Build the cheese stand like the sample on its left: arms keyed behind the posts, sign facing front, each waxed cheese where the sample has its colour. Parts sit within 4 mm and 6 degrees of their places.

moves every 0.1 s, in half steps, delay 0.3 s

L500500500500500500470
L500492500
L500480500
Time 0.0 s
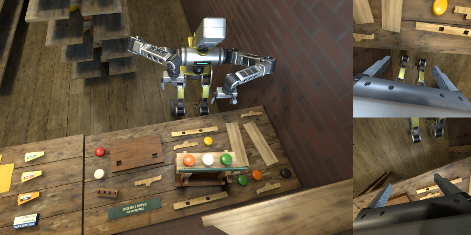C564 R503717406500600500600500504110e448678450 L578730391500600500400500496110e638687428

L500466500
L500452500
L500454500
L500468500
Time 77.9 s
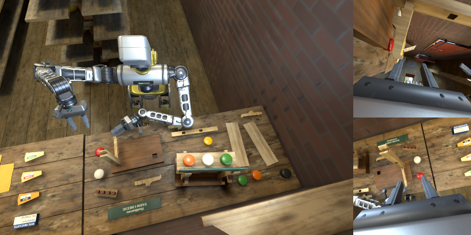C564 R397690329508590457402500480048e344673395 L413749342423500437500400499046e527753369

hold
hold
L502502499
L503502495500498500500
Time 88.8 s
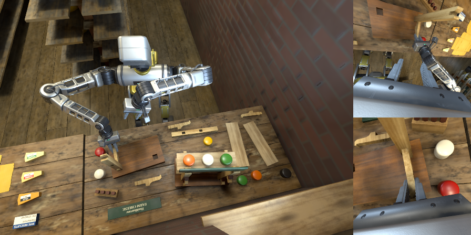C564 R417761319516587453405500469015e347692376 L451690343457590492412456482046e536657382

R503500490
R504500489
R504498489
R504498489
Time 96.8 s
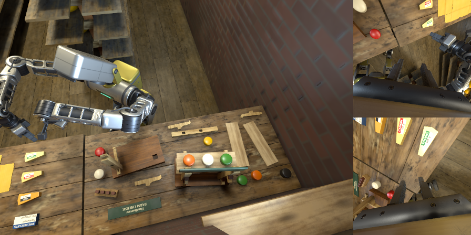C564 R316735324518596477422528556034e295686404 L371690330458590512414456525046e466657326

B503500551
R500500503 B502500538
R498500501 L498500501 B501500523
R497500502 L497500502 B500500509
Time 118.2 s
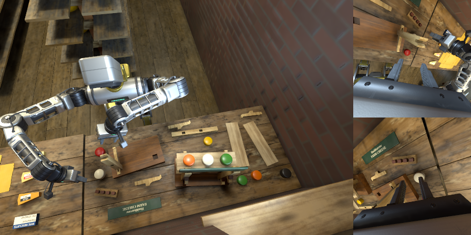C564 R385735276528596491404528501034e320686333 L426690312459590486415456471046e505657362

hold
hold
hold
hold
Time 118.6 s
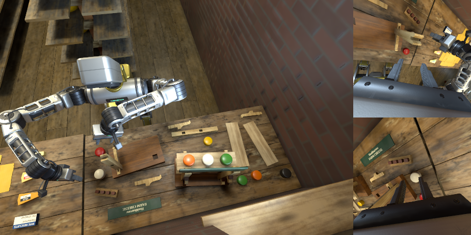C564 R383735277528596491404528503034e318686334 L425690312459590487415456472046e504657361

hold
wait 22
R499486498500500500490
R496466495
R493436488
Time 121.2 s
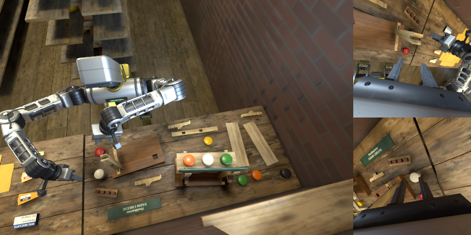C564 R383735277528596491404528503034e318686334 L424690312459590487414456472046e504657361

R492408483
R494386479
R495376481
R498376481e553448494
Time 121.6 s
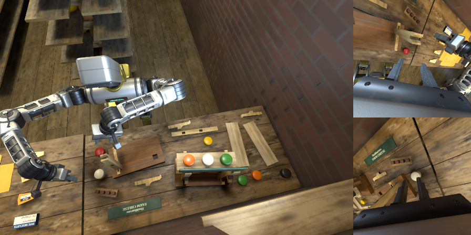C564 R381722275528596491404528503024e321682334 L424690312459590487414456472046e504657361

R500382484e559448494
R503400488
R504422492
R503448495
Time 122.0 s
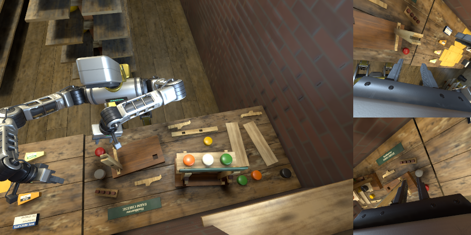C564 R381696271528596491404528503024e331672333 L424690313459590487414457472046e504657361

R503468498
R502486499
hold
R499500498
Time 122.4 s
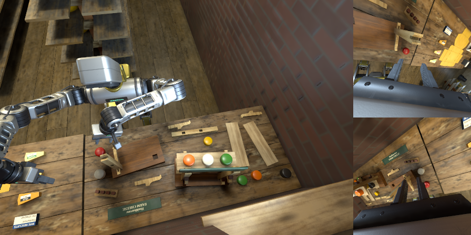C564 R382684270528596491404528503024e340667331 L424690313459590487414456472046e504657361

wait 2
B499500501
B492500506
B479500515
B464500526
R502496506 B451499536
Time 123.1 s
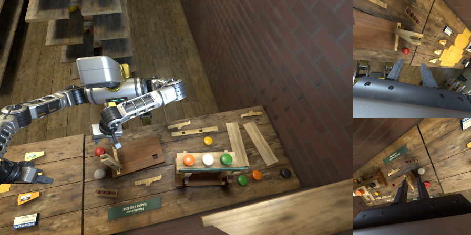C564 R382683269528596491404528503024e341667332 L424690313459590487415456472046e504657362

L501498504 B443498542
B440498544
B441498544
R500500500 B446498540
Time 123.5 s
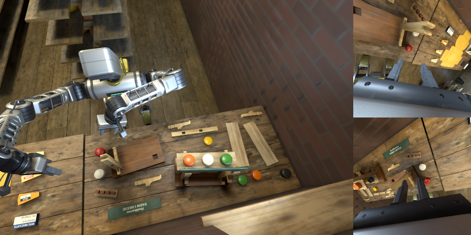C564 R390683283528596494404528495024e344667343 L429690329460590483417456465046e504657389

B455499534
B468499524
B483499513
R499502496 B498500508
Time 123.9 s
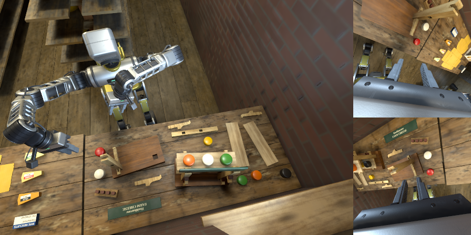C564 R400683304529596497406528483024e347667357 L433690355462590478422456455046e500657422

B512500517
B523501535
R506502498 B531502552
B536502561
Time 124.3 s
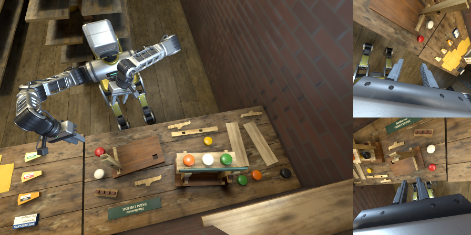C564 R404683309529596498406528479024e350667357 L434690362463590476424456451046e500657428

L503500500 B538502563
B535502559
R500500500 B528502548
B518501531
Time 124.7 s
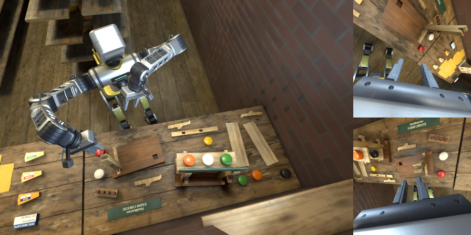C564 R433683299529596503411528465024e374667336 L455690355467590471433456440046e510657432

B508500511
R493498501 L494498499 B506500490
B513499472
R498502497 L498502497 B524499456
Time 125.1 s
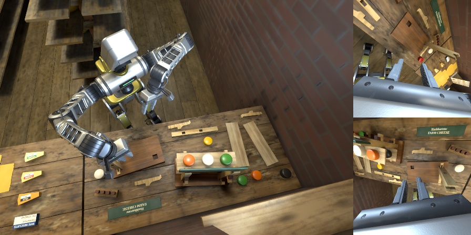C564 R457683294528596507416528454024e390667326 L472690352471590468441456432046e516657435

R499504493 B532498443
B537498435
R497500500 B539498432
B537498435
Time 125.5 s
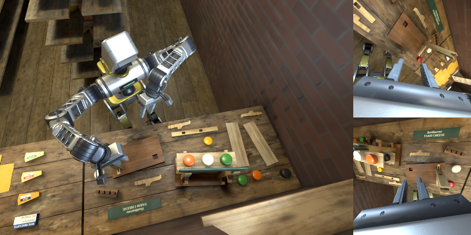C564 R447683285529596504412528462024e382667323 L468690342468590470435456438046e520657416

B532498444
B525499457
B515500473
R502498503
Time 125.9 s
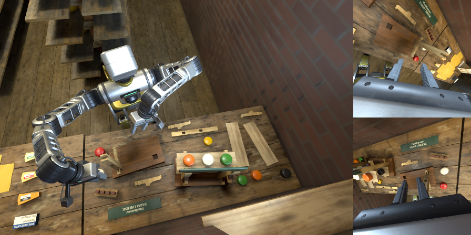C564 R427683269529596498406528480024e371667319 L458690321463590477424457452046e524657384

R505498503 L502498503
hold
hold
hold
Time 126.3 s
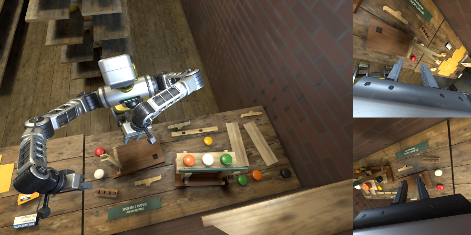C564 R420683265529596496405528486024e368667318 L454690314462590480421457457046e524657376

hold
hold
R502514499
R500534497
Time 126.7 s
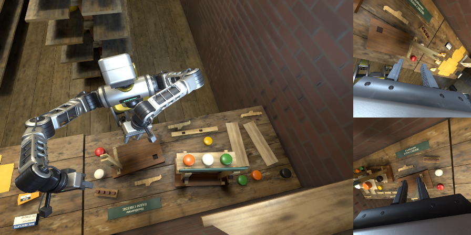C564 R420683265529596496405528486024e369667318 L454690315462590480421456457046e524657377

R501566494
R499592493504500499500
R501614492512504496500
R501622492519510495500
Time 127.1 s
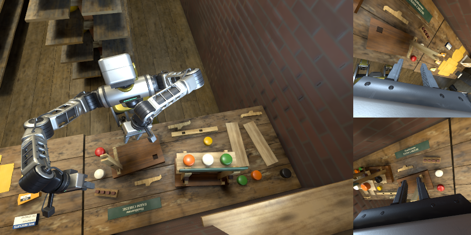C564 R421690264529596496405528486024e365670317 L454690315462590480421456457046e525657376

R502626493526514495500
R503626495531516494500e496552478
R502626496533518494500
R501622494535518496500
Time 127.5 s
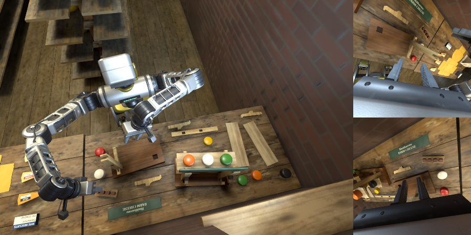C564 R421716263532595507405532496024e359681313 L454690315462590480421456457046e525657376

R499620493533516497500
R499612493530514499500
R499596496523510500500
R499576496514504499500
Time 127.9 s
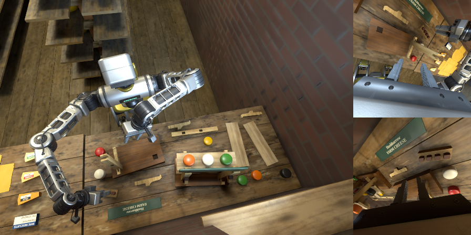C564 R421742261537589526407534516024e361694308 L454690315462590480421456457046e524657376

R500550497509500498500
R499530498
R500514500
R500506500500500500500
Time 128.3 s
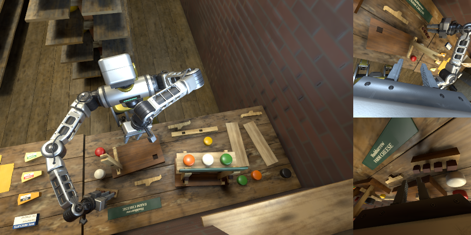C564 R421759261539585536408532524024e366704305 L454690315462590480421456457046e524657376

hold
hold
hold
R500502500
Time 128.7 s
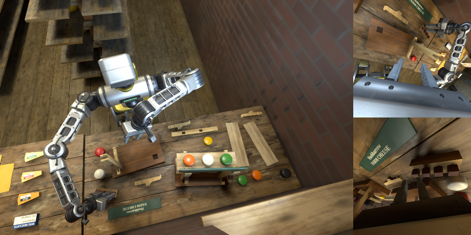C564 R421761261539585536409532524024e367705304 L454690315462590480421456457046e524657376

R500506500
R500508500
R500508497
R500510497
R500510500
R500508500
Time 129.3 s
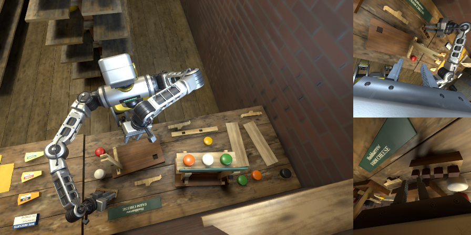C564 R421762261539585536408532524024e367706304 L454690315462590480421456457046e524657376

R498508501
R496506501
R493504501
R496502501500498503500
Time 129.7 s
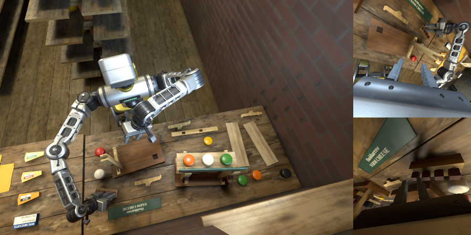C564 R421764260539585536408532524024e367706304 L454690315462590480421456457046e524657376

R498502501501496507500
R500502500502496509500
R500502500502496509500
R498504501502496509500
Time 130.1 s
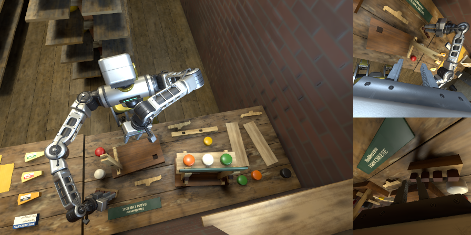C564 R420765261538585536408531523024e368706304 L454690315462590480421456457046e524657376

R498504501502496509500
R500504500499496508500
R500504500499496508500
R498504501502496509500
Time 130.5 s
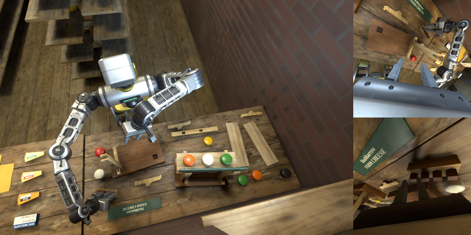C564 R420765261531587538405525521024e372706303 L455690315462590480421456457046e524657376

R498504501502496509500
R501506502500494510500
R500506500501494512500
R500506500501496512500
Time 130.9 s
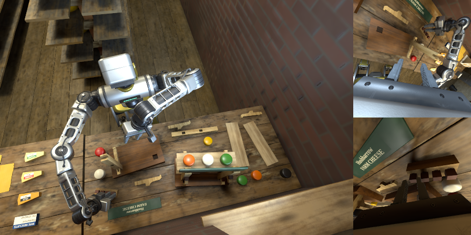C564 R420766261524589540403518518024e375706303 L455690315462590480421456457046e524657376

R501504502500496510500
R500506503500494510500
R501506502500494510500
R500508500502496509500
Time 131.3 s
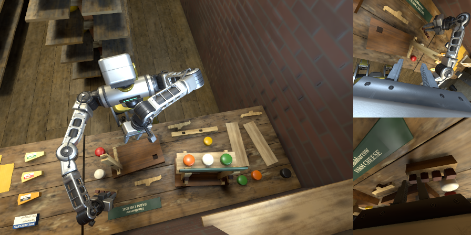C564 R420767261516590541402511515024e380706302 L454690315462590480421456457046e524657376

R500508500502496509500
R500508500501496507500
R503508500
R500508500500500503500
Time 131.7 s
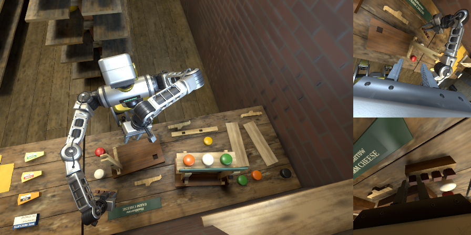C564 R420768261508590542401504512024e385707302 L454690315462590480421456457046e524657376

R500508500
hold
R500502500500498500500
hold
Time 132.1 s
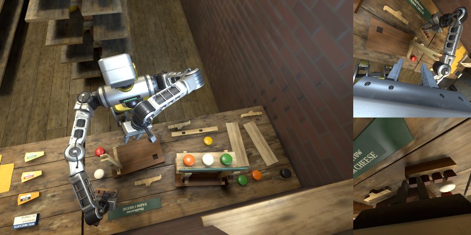C564 R420770261505590542401500510024e387708302 L454690315462590480421456457046e524657376

hold
R500500500500500500476
hold
hold
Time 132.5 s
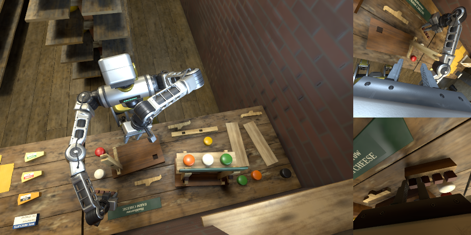C564 R420770261504590542400500509024e387709302 L454690315462590480421456457046e524657376

hold
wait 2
R500484500
R500466500
R502448503
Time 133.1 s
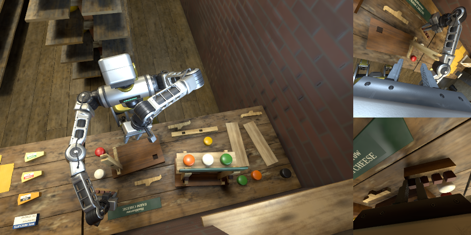C564 R420770261504590542400500509019e387709302 L454690315462590480421456457046e524657376

R506436511500496500500
R515426532500484500500e481442508
R522420554499470498500
R528422575499458498500
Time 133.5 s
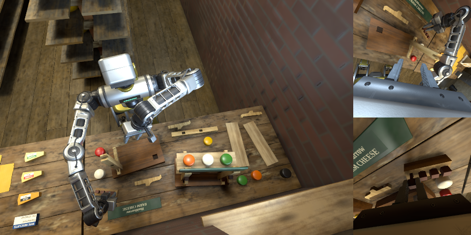C564 R421762262504591542400500509019e385703302 L454690315462590480421456457046e524657376

R528432587502452499500
R518460588503460500500
R508486575501474502500
R499504554501488502500
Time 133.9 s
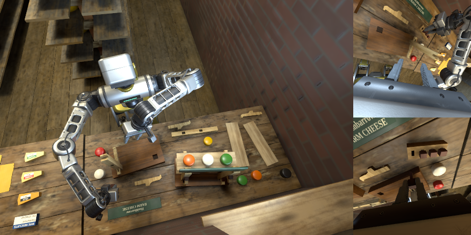C564 R426746274495591541401501485019e380689305 L454690315462590480421456457046e524657376

R496510531501496502500
R497508512
hold
R500502500
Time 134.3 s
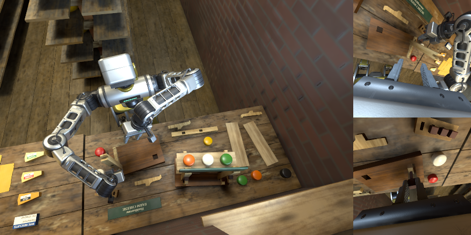C564 R427743288487591540405500469019e375686307 L454690315462590480421456457046e524657376

hold
hold
R498504501
R498506504
R498506504
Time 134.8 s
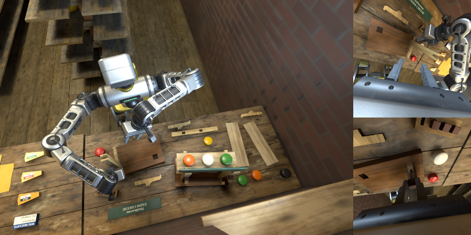C564 R427744289487591540405500469019e374687307 L454690315462590480421456457046e524657376

R498506504
R498506504
R498508504503500500500
R498508501
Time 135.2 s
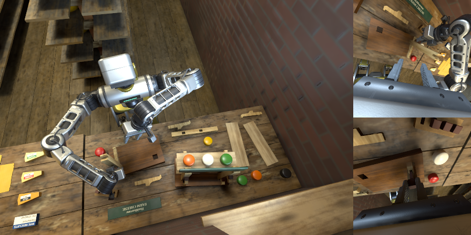C564 R426745290487591540405500469019e374687307 L454690315462590480421456457046e524657376

R500510500500500500500
R500512500
R500512500
R500512500
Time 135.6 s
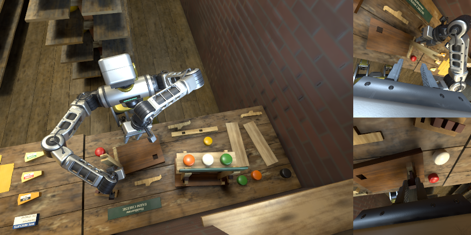C564 R426747290486590541405500468019e373688306 L454690315462590480421456457046e524657376

R500512500
R500512500
R500510500
R500510500
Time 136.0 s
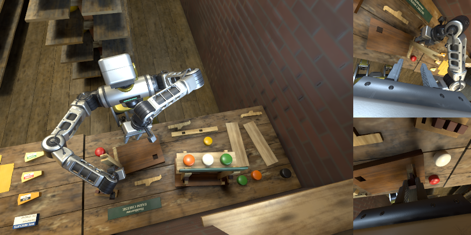C564 R426750290486590541405500468019e373689306 L454690315462590480421456457046e524657376

R500512500
R500512500
R500512500
R500512500
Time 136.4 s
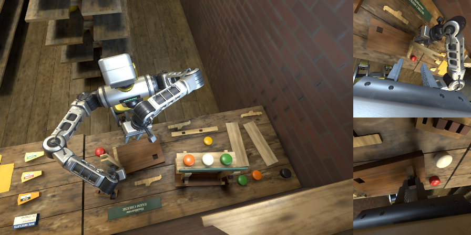C564 R426752290486590541405500469019e373690306 L454690315462590480421456457046e524657376

R500512500
hold
hold
R500500500
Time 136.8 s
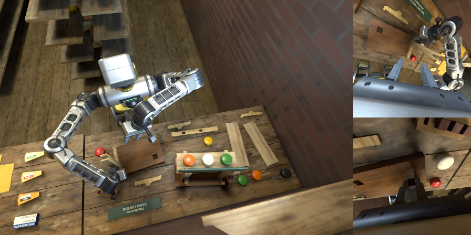C564 R426754290487590541405500469019e374691305 L454690315462590480421456457046e524657376

hold
hold
hold
R500500500500500500512
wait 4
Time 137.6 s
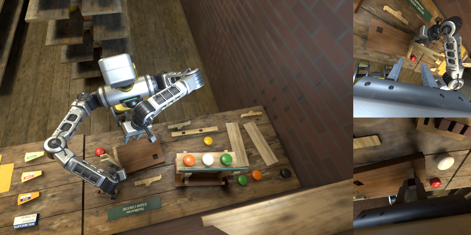C564 R426754290486590541405500469031e373691305 L454690315462590480421456457046e524657376

hold
R500484497 L503512495500500500505
R501466494 L507528487500502500500
R505450486496500498500 L513556475496512498500
R506440478491498495500 L519578465489524493500
R509422465484498490500 L521594458481542489500e521546468
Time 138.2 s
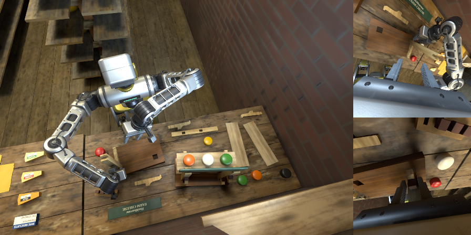C564 R426752290487590541405500469031e374690306 L455692314461590480421456457051e525658375

R510408454479498486500 L521600456476558486500e519552465
R510396451472498481500 L522600457476568478500e508554458
R513388455468496479500 L524596459478572472500e495550455
R513382465466496479500 L524592463483574465500e480542452
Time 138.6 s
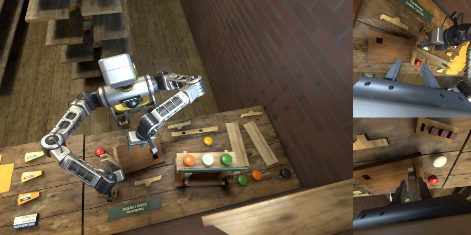C564 R428737284491594533405503468031e373683308 L459709306462590480411458481051e529668369

R513382475463496478500 L526590465488576459500e467538452
R510382490463494476500 L526588465494576457500e456538450
R508384504463494476500 L526586465500576457500e449540451
R509384521464496477500 L529586465506576459500e442542452
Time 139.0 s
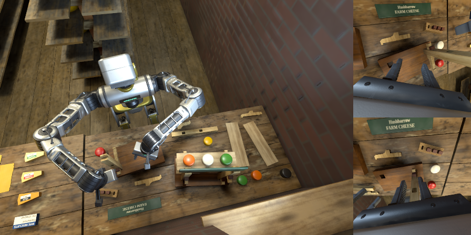C564 R430713276505599509407508464031e370673314 L464729298472595485409479535051e526678359

R510386535466496479500 L529586465510574461500e436546454
R512392551467494480500 L529586465514568463500e431552457
R515402562472496484500 L527582466515560468500e429554461
R516424563480498488500 L524572469515546473500
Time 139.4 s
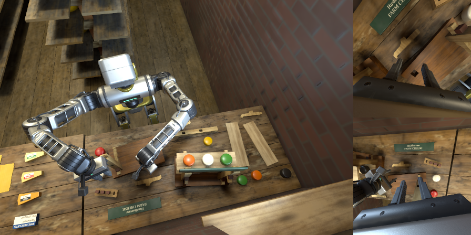C564 R432688278522596483410513457031e363665322 L469748290497600495439502579051e514687348

R519446556488498491500 L520560474512530480500
R515468542 L515542483507514487500
R512482529 L508526491503504490500
R508492514
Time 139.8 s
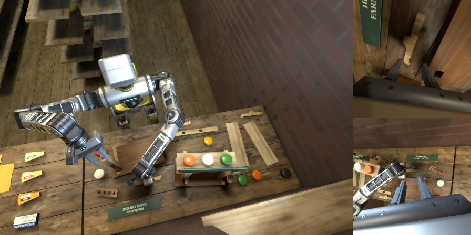C564 R435670290533588466413514453031e359659329 L475764283518598504475501597051e500699342

R502498503500500500500 L502504499
hold
hold
L503512500
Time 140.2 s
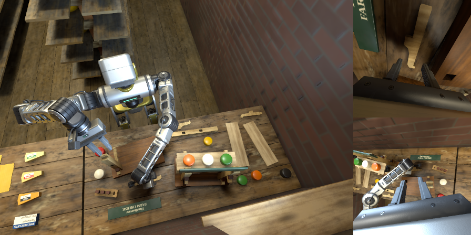C564 R438666295534588466414515452031e361657330 L476769282524597505479500598051e497702341

L507526499500498500500
L510538500
L511542501
L510536503
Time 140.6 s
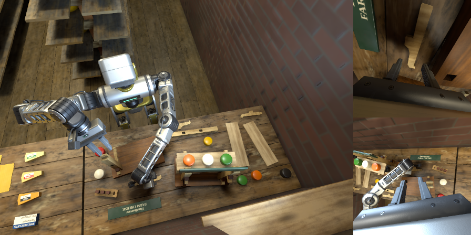C564 R438666295534587465414515452031e361657330 L477771282524597505479500598051e497703341

L506524501
L503510500
hold
hold
